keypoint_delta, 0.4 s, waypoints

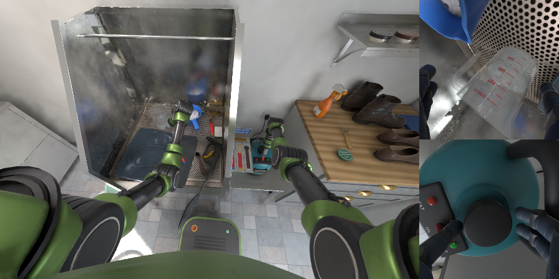R 378 856 515, 4 99 16, 20 -16 97, 65, tips 0 -42 145, 12 40 146, -12 41 146. L -250 664 636, -40 60 69, -43 54 -72, 126, tips 0 75 146, 12 -74 146, -12 -74 147. Base. Head 5 55. Camera 1598, 0 82 57, 100 0 0

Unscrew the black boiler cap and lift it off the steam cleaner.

R499499501491501496513501500t500500500i500502500m500501500 L507497500411405472475542482t500500500i500500500m500501500 B500500500 E499500
